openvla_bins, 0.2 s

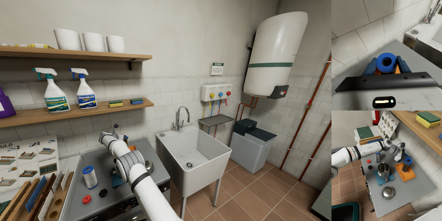R -360 229 940, 15 22 96, 98 6 -17, 57. Camera 721, 0 -94 -33

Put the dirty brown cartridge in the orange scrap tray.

128 142 133 128 128 128 124
